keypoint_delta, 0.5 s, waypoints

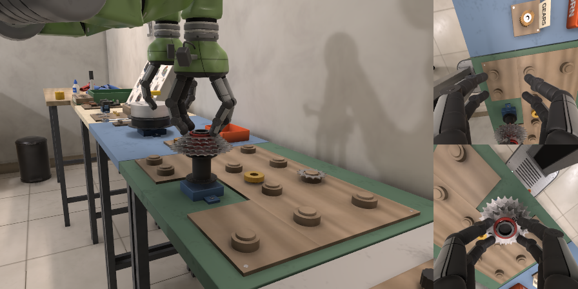R -27 119 587, 0 100 0, -96 0 28, 40, tips 18 -29 147, 18 27 147, -18 27 147, -18 -27 147. L -115 103 789, 0 100 0, 95 0 30, 62, tips 18 39 146, 18 -39 147, -18 -39 147, -18 39 147. Base. Camera 245, 0 25 97, 100 -1 0

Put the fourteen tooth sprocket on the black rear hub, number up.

R523479506520500505478500495t500491500i500511500m500511500r500489500 L500500500504500501496500498t500500500i500499500m500499500r500501500 B500500500
